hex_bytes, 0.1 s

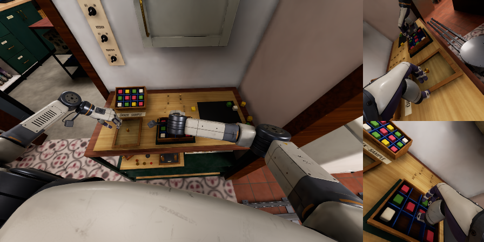R -39 563 379, -1 100 10, -5 -10 99, 18, tips 15 24 125, 15 70 126, 6 44 74, -10 40 66, -21 39 60. L -379 574 373, 0 100 0, -99 0 -12, 25, tips 14 -27 124, 24 -67 125, 7 -67 126, -10 -40 66, -21 -39 60. Base. Camera 643, 0 81 58, 100 0 0

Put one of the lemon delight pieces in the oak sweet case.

7CA7F58347E27FB7FED10800800800800800800800800800800800800800800800800800800800800800BBB800800800800800800800800800800800800800800800800800800
